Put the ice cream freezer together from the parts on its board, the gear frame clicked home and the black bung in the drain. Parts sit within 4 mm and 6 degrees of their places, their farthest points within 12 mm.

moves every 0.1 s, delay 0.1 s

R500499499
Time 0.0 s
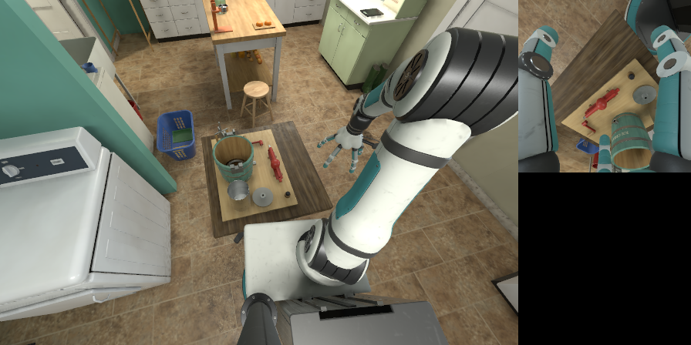C559 R590665370500600500400500492158t500410647i585472647m553573647r447573647l415472647e561535300

R495500498t500504500i496501500m498497500r502497500l504501500
R486503496500501500500t500507500i493502500m496494500r504494500l507502500
R473506494t500510500i491503500m494492500r506492500l509503500
R460508492500502500500t500510500i491503500m494492500r506492500l509503500
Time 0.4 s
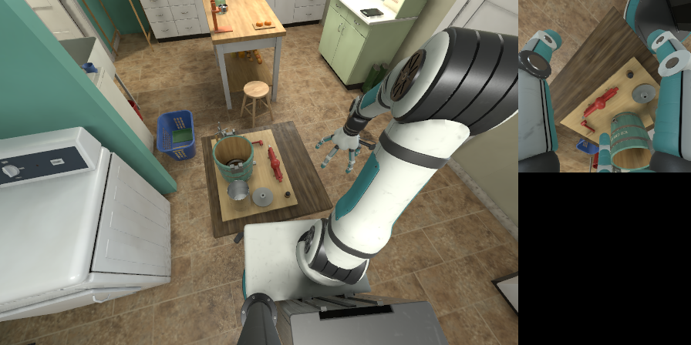C559 R585666370500600500400500493152t500416647i580474647m549568647r451568647l420474647e560535299

R452510490500503500500t500502500i499501500m499499500r501499500l501501500
R449511489501504500500t500502501i494502501m496495501r504495501l506502501
R448511489500504501500t500497500i499501500m499499500r501499500l501501500
R448511490500504501500t500501499i497501499m498497499r502497499l503501499
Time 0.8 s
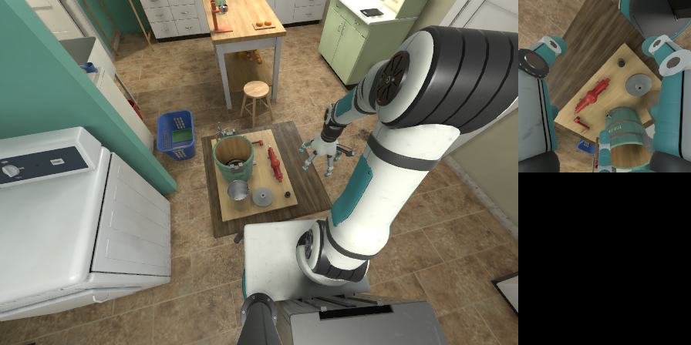C559 R565671366501600500400501498139t500422647i573476647m545562647r455562647l427476647e554533298

R448511490500505501500t500503499
R448511489500505501500t500503500i497501500m498498500r502498500l503501500
R449511490500505501500t500508501i489503501m494491501r506491501l511503501
R449512490500505501500t500501500i499500500m500500501r500500501l501500500
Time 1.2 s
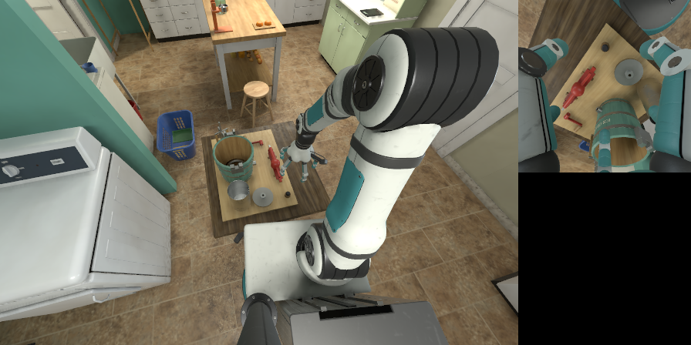C559 R542676362501600500400501505133t500424647i570477647m543560647r457560647l430477647e546533299

R448512490500506501500i503499500m502503500r498503500l497499500
R448511490500506501500
R448511490500505501500m502502499
R448511490500505501500
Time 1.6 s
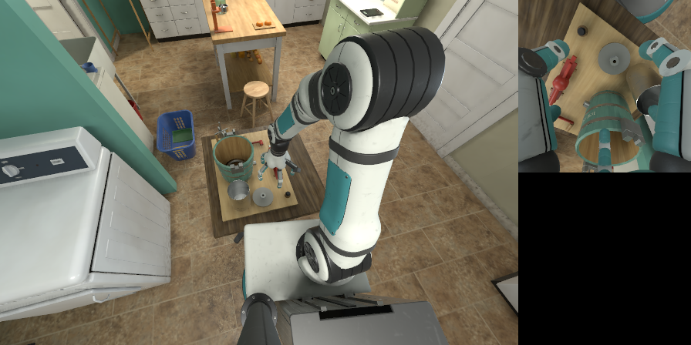C559 R519682357501600500401501514133t500425647i571477647m544560647r456560647l429477647e538535301

R449511490500505501500
R449511491501505501500
R449513491500505501500
R450517491500504501500
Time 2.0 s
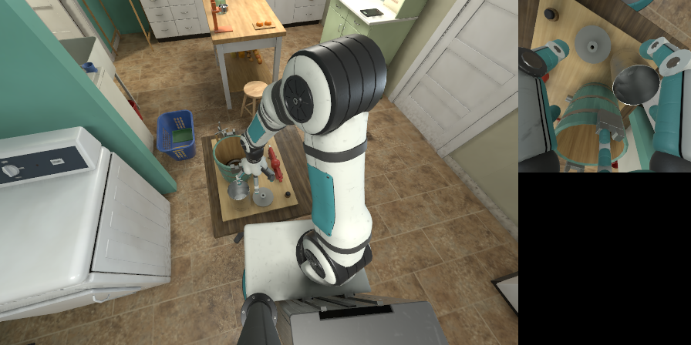C559 R496687353501600500402501521134t500425647i571477647m544560647r456561647l429477647e526539304

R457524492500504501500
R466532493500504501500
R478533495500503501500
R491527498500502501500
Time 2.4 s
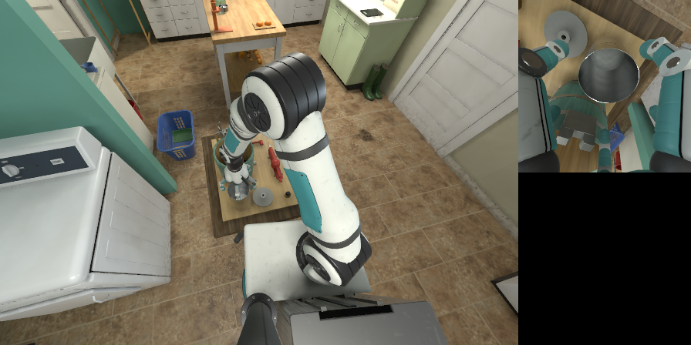C559 R478699350501600500404501527134t500425647i571477647m544560647r456561647l429477647e513547310

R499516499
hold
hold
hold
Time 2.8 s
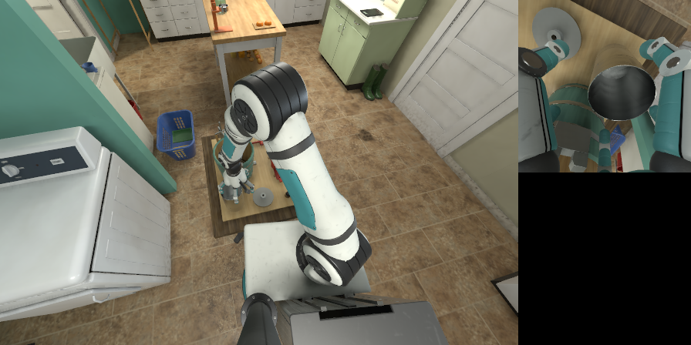C559 R477705350500600500404501528134t500425647i571477647m544560647r456561647l429477647e508552313

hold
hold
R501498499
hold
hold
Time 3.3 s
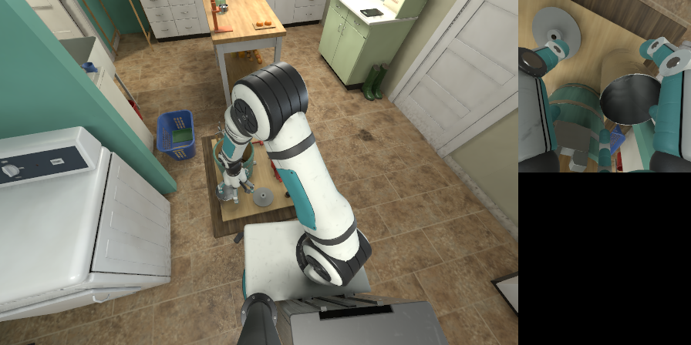C559 R477705350500600500404500528134t500425647i571477647m544560647r456561647l429477647e508552313

hold
R498499499500503500500
R494499499500507500500
R491499499500511501500
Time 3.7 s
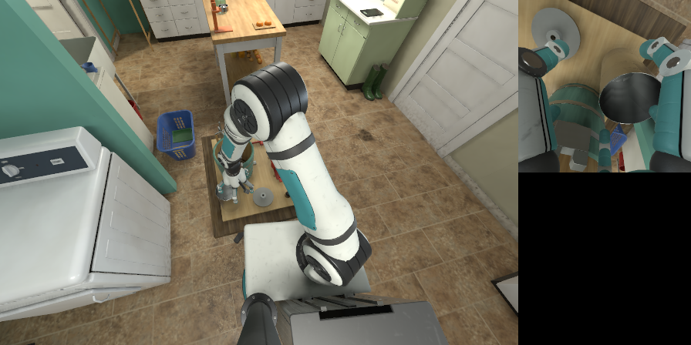C559 R476705350500600500405500531134t500425647i571477647m544560647r456561647l429477647e508552313

R489500498500514501500
R489500498500517500500
R489499499500518500500
R489499499500518500500
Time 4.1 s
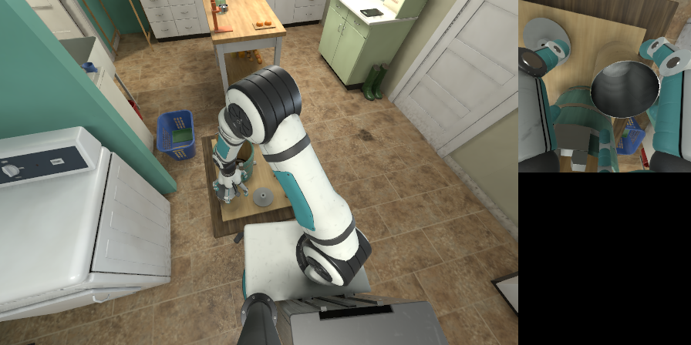C559 R471705350500600500415500552134t500425647i571477647m544560647r456561647l429477647e506553313

R489499499500517500500
R489499499500517501500
R489499498500516501500
R490499498501512500500
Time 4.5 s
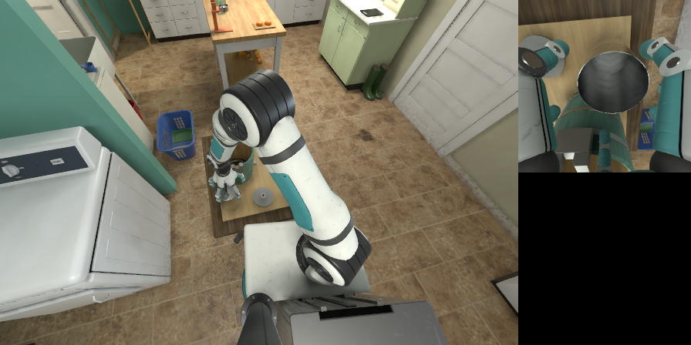C559 R466705349500600500431500573134t500425647i571477647m544560647r456561647l429477647e503555312

R493499499501508500500
R497499499
R500499499
hold
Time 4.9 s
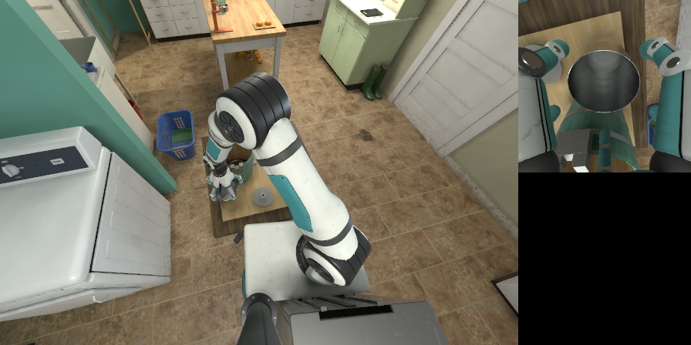C559 R463705349500600501439499579134t500425647i571477647m544560647r456561647l429477647e502555312

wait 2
R501505499t500504500m499499500
R501512499499500500500t500505500i497501500m497496500r502497500l503501500
R501519499
R501522499t500504500i495501500m497496500r503496500l505502500
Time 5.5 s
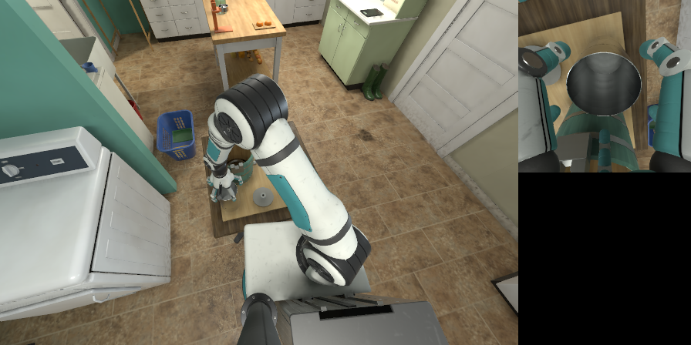C559 R463708349500600500439500579131t500428647i571477647m543559647r456560647l429477647e500557313

R501520499t500506500i494502500m496495500r504495500l506502500
R501515499t500508500i491503500m494493500r505493500l509503500
R501507499t500507500i490504500m493491500r506491500l510503500
R501501499t500506500i490503500m494492500r506491500l510503500
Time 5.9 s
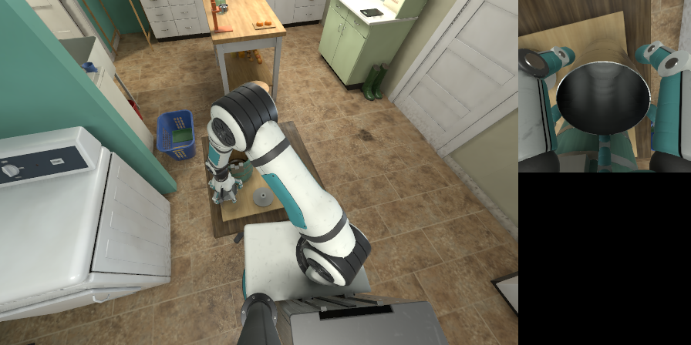C559 R463717349500600499439501579116t500435647i564479647m539553647r461554647l436479647e497563316

Rt500505500i496501500m497496500r502497500l504501500
Rt500495500i500500499m500499500l500500499
Rt500499500i494502499m496494499r504494499l506502499
Rt500504500i487504499m492489499r508489499l513504499
Rt500510500i483505498m489485498r511485498l517506499
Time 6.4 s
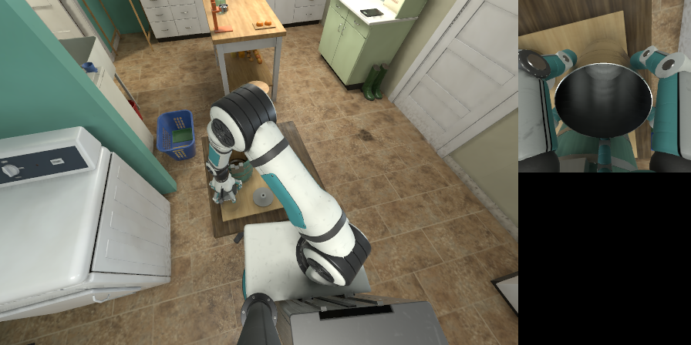C559 R463717349500600500439500579106t500436647i557481646m535547646r465548647l441481646e497564317

Rl517506499
Ri484506498
hold
R501498499
R501491499r509487498
R501480499
R501466500
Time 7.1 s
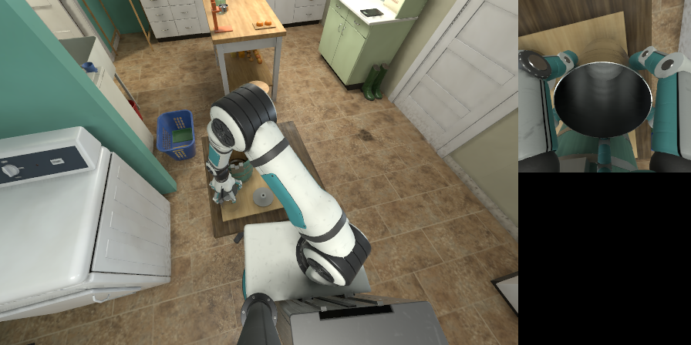C559 R463716349500600499439500579103t500438647i556481646m534546646r465547647l442481647e497563316

R501455499
R501449499
R501447500
R501446500
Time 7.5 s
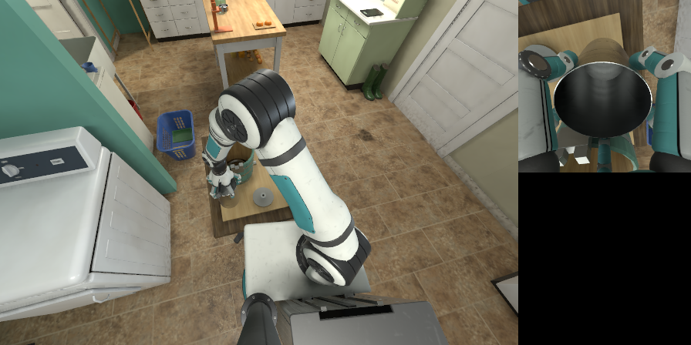C559 R463699349500600500439500579103t500438647i556481646m534546646r465547647l442481647e505552309

R501446500
R501447499
R501447499
R501447501
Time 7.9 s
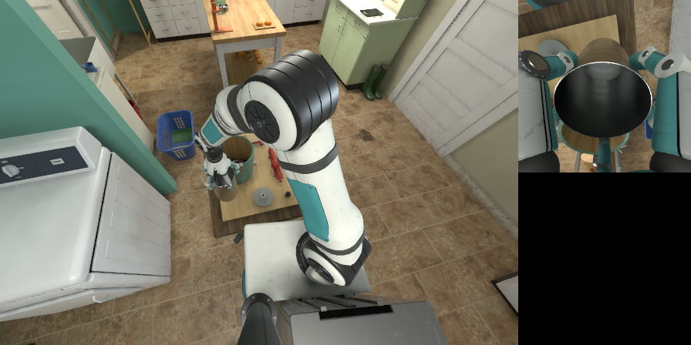C559 R463676349500600500439500579103t500438647i556481646m534546646r465547647l442481647e515541299

R502448505
R503453516
R504460528
R505473540
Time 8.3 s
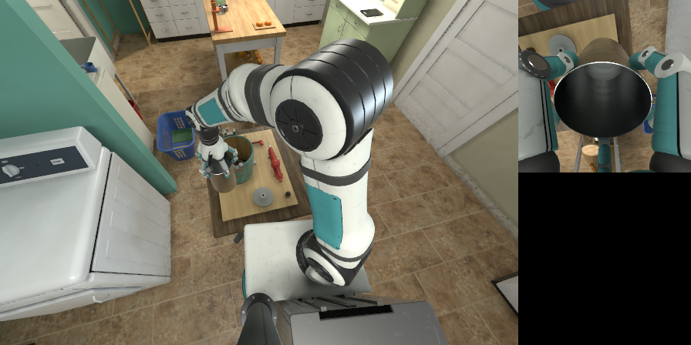C559 R463654353500600500439500579103t500438647i556481646m534546646r465547647l442481647e523535293

R506487547
R507497550
R507502550
R507508549
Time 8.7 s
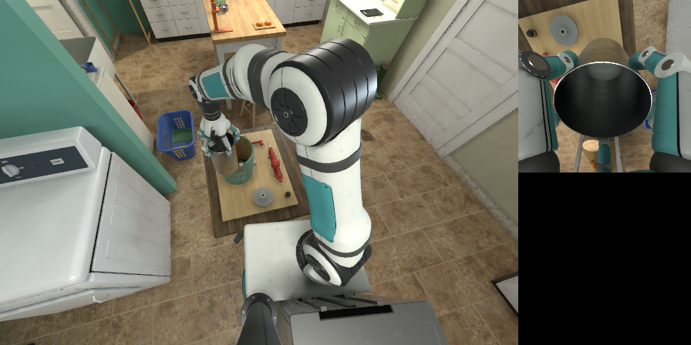C559 R465648372500600499439501579103t500438647i556481646m534546646r465547647l442481647e521539301

R507512547
R507515544
R506516540
R505514529
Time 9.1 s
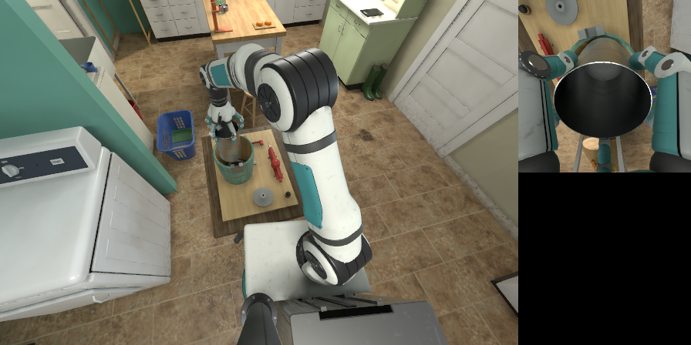C560 R468653393500600499439501579103t500438647i556481646m534546646r465547647l442481647e518548315

R503509518
R502503508
hold
hold
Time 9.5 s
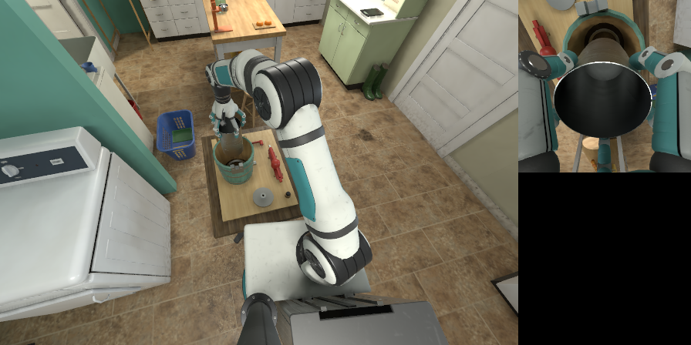C560 R469658403500600499439501579103t500438647i556481646m534546646r465547647l442481647e516555322

hold
hold
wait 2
R502498498
hold
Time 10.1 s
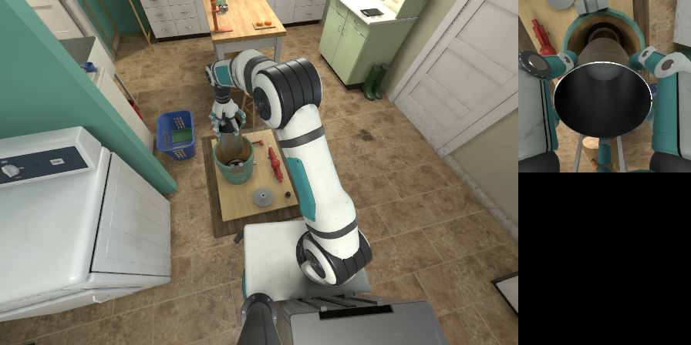C560 R469658403500600500439500579103t500438647i556481646m534546646r465547647l442481647e516555322

hold
hold
R501505498i484507498m489488498r510488498
R501514498
R500523498
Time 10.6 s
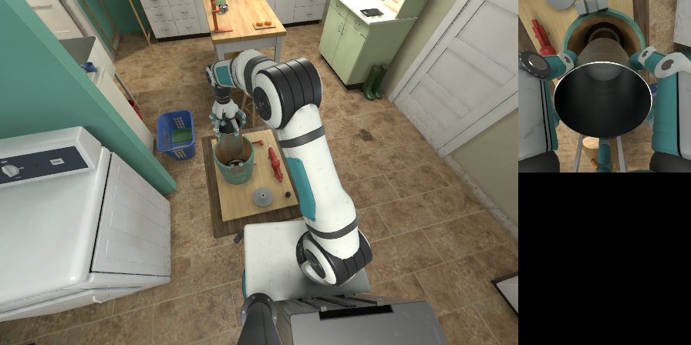C560 R469659403500600500439500579103t500438647i556481646m534546646r465547647l442481647e516555322

R500530499
R501537498
R502543498
R501546499
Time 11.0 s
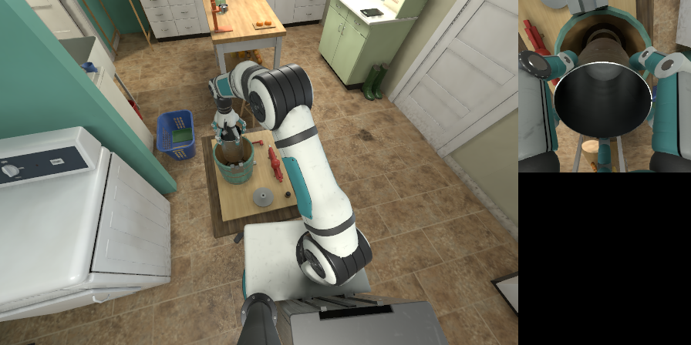C560 R468673402500600499439500579103t500438647i556482646m534546646r465547647l442481647e514560326

R501546499
R501545499
R502542498
R502534498
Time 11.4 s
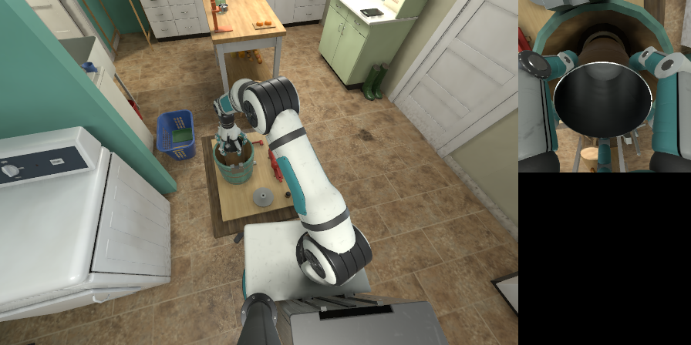C560 R468694402500600499439501579103t500438647i556482646m534546646r465547647l442481647e510570332

R501524499
R501517499
R501513499
R501511499
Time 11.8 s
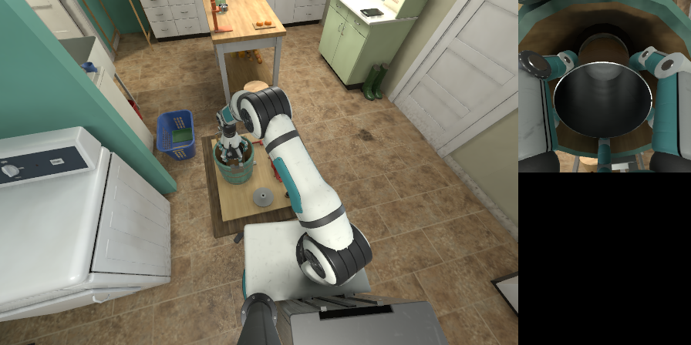C560 R468707402500600499439500579103t500438647i556482646m534546646r465547647l442481647e508578335

R501511499t500506500i488505499m493490499r508491499l512506499
R501506499501499500500t500502500i496502500m498497500r503497500l504502500
R501500499501498500500t500499500i501500500m500501500r499500500l500499500
R501499498500498500500l499499500
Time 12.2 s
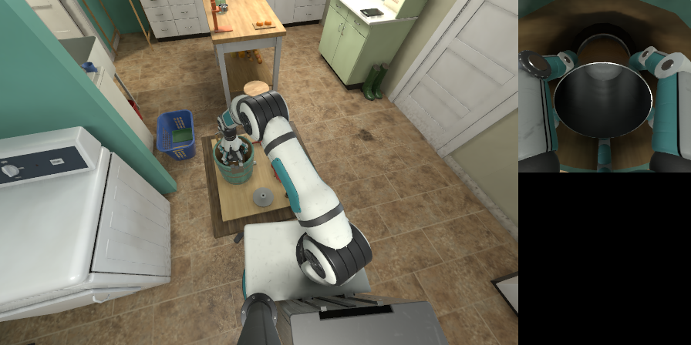C560 R468712402500600500438500579104t500437647i556481646m534547647r465548647l441481647e507581336

Rt500499500i501500500m500501500r499500500
R502499499t500499500r500501500l499500500
Rt500497500i503499500m502502500r499502500l498499500
Rt500494500i508497500m506507500r496507500l494498500
Rt500496500m506508500r496506500l495499500
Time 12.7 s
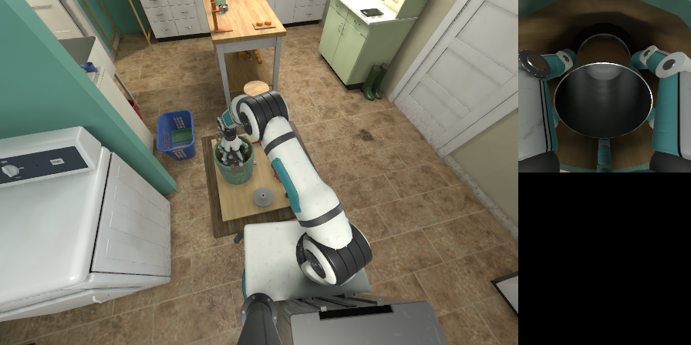C560 R468712402500600500437500578109t500435647i559481647m535549647r463550647l439480647e507581337

Ri505498500m504505500
R501497499l499500500
R501491499
R501483499
